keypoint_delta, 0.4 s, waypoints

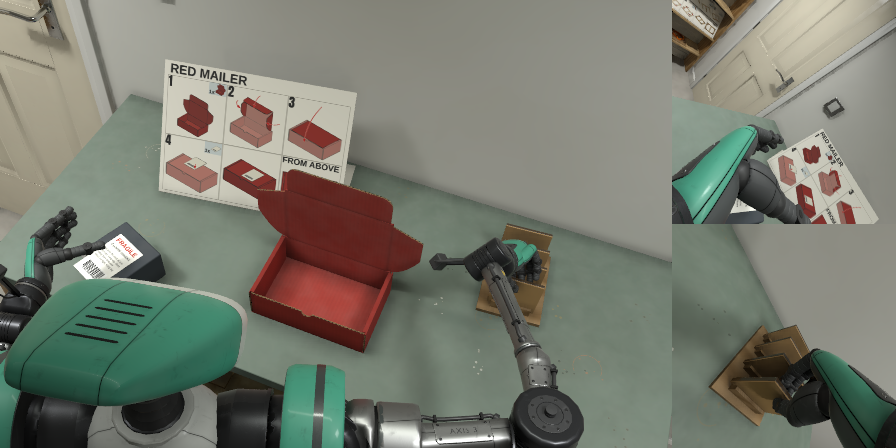R 380 1184 810, 41 90 -13, 30 0 95, 3, tips 15 37 125, 21 55 125, 5 55 125, -13 54 121, -27 51 109. L -433 1058 827, 75 1 66, 66 -14 -74, 96, tips 15 12 123, 21 -106 124, 4 -106 125, -13 -107 122, -28 -104 102. Base. Camera 1280, 2 78 63, 100 -3 0

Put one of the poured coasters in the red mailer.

R462459491513494501507496493t502522491i499489496m500493497r501497499l500501500 L500500500 B500500500
